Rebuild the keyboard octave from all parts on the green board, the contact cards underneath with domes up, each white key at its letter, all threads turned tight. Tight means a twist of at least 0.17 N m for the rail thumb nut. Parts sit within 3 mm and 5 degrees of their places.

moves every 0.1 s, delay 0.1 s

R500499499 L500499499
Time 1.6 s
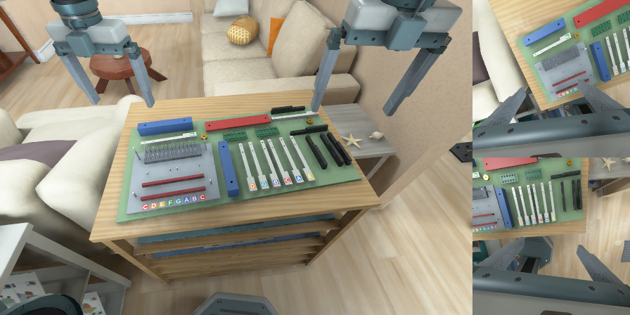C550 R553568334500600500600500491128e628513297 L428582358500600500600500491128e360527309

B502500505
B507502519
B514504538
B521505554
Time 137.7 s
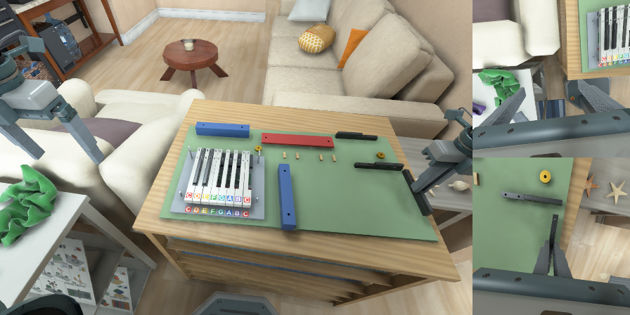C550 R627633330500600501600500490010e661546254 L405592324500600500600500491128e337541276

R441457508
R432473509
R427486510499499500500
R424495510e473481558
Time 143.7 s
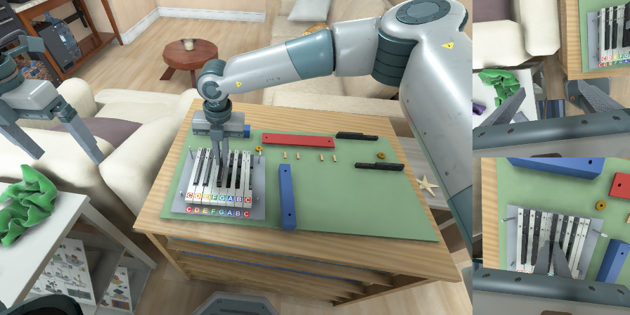C550 R486632351500600497600499491010e565537334 L406592324500600500600500491128e338541276

R501512498503500500500
R501509498503500500500
hold
hold
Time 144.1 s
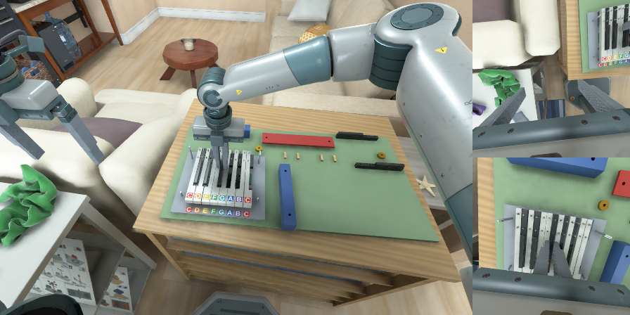C550 R486635351500600499600500491010e564539334 L406592324500600500600500491128e338541276

hold
hold
R500499499500500500510
R500499499500500500508
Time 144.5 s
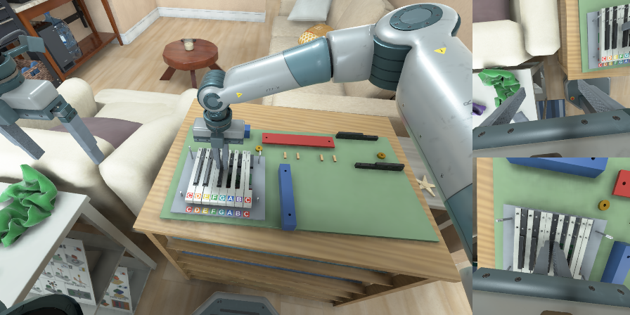C550 R486636351500600500600500491010e564539334 L406592324500600500600500491128e338541276

hold
hold
R501495499
R502488499
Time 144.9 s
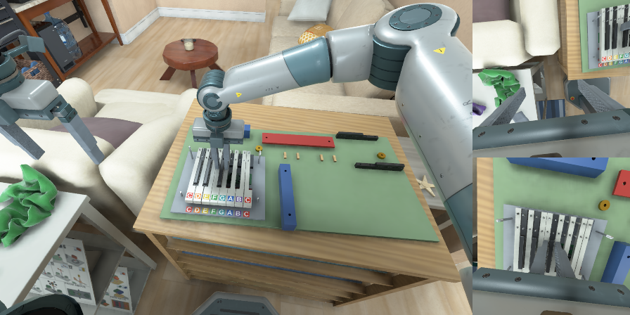C550 R486636351501600500600499491018e564539334 L406592324500600500600500491128e338541276

R506477501500502500500
R512468503500504500500
R525467507500509500500e523478494
R539475511500514501500e533482493
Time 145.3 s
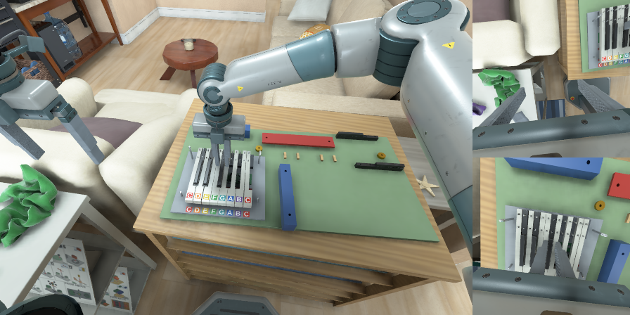C550 R488631351501600500600499490018e566536334 L406592324500600500600500491128e338541276

R553485516500519500500
R563493519500523500500
R569497521500525500500
R572499522500526500500
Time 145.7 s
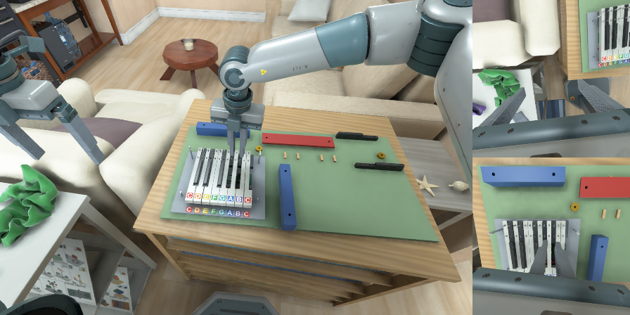C550 R501625356500600500596500473018e578531331 L406593324500600500600500491128e338541276

R573499522500526500500
R573499522500526500500e550499482
R573499522500526500500
R574499522500526499500
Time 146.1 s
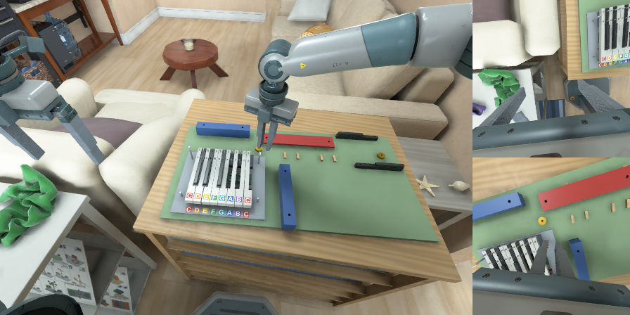C550 R522625363500600500586500448018e595531326 L406593324500600500600500491128e338541276

R573499523500526499500
R574499522500526499500
R574499523500527500500e535504481
R574499522500527500500
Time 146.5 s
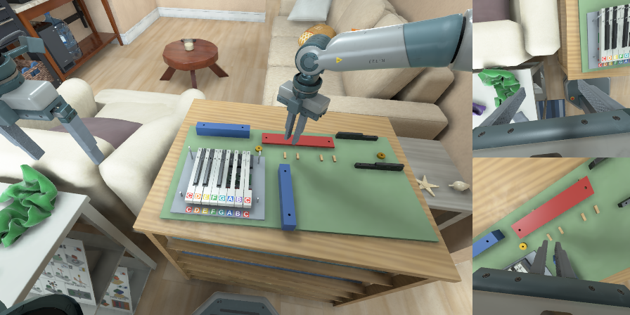C550 R544625370500600500568500427018e608532320 L406593324500600500600500491128e338541276

R574499522501527500500
R573499522501526499500
R573499522501526499500
R573500522500526499500
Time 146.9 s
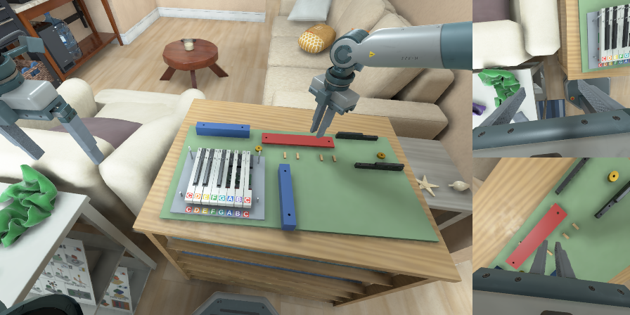C550 R566625377500600500545500411018e618533314 L405593324500600500600500491128e337541276

R573502522500526500500e515510491
R574507522500526500500e511511494
R571515522501525500500
R567524520501524499500
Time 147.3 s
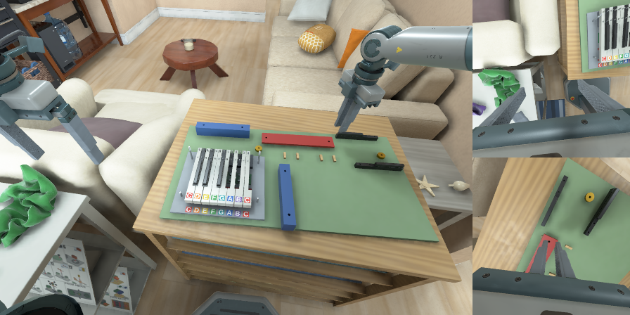C550 R588626384500600499519499402018e624536310 L405593324500600500600500491128e337541276

R556527517501520499500
R542525512501515499500
R527518508501510499500
hold
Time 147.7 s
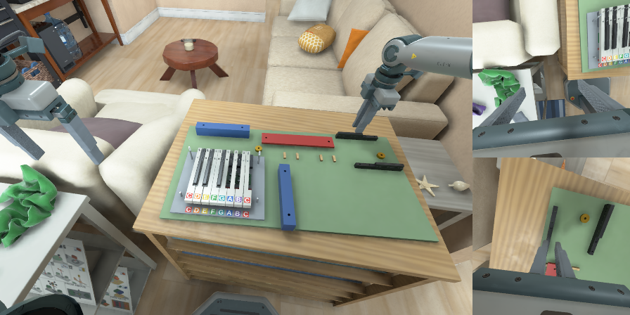C550 R606633390500600499496499400018e625542310 L405593324500600500600500491128e337541275

R506504501
hold
hold
hold
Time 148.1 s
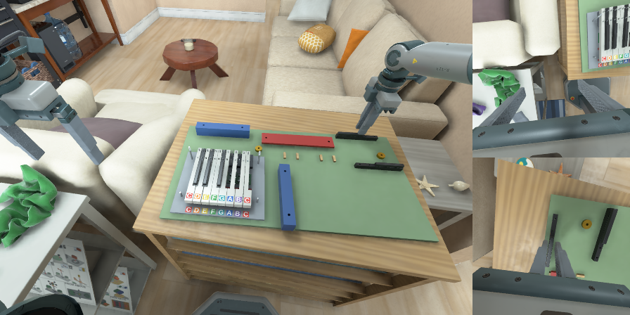C550 R610636391500600500492500400018e625544310 L405593324500600500600500491128e337541276

R501503499
R501507499
R501511499500501501500
R501513499
R501512499
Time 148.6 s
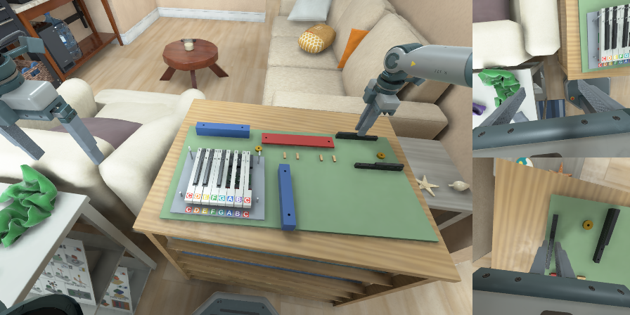C550 R610638391500600500491500400018e625545311 L405593324500600500600500491128e337541276

R500510499500500500500
R500506499
hold
hold
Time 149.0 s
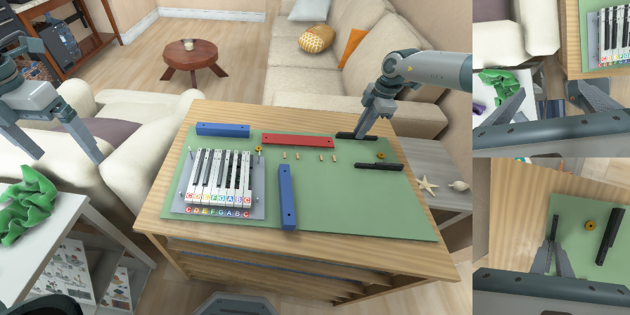C550 R610641391500600500491500400018e625547311 L405593324500600500600500491128e337541275

hold
R500499499500500500482
hold
hold
hold
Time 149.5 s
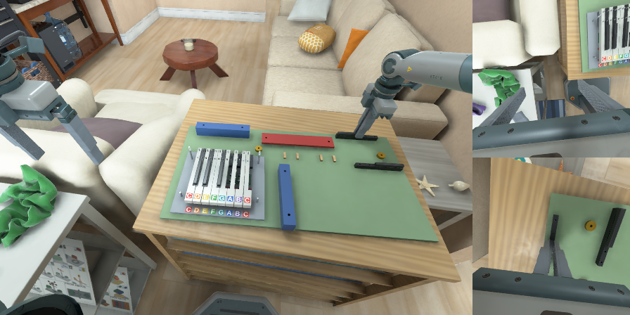C550 R610641391500600500491500400010e624547311 L405593324500600500600500491128e337541276

R500498499
R499491499
R497481498501499500500
R489464495501495500500
R478451491500491500500
